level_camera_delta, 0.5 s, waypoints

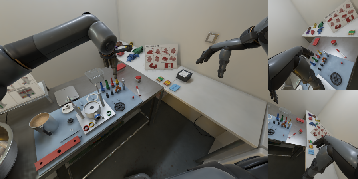R 337 226 380, 0 100 0, -22 0 97, 96, tips 17 -13 122, 29 106 123, 6 107 125, -18 107 121. L -111 296 463, 0 100 0, 22 0 -97, 96, tips 17 13 122, 29 -106 123, 6 -107 125, -18 -107 121. Base. Head -13 44. Camera 677, 0 69 72, 100 0 0

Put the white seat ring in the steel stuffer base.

R500500501500500500500 L500501501500500500500 B635493436
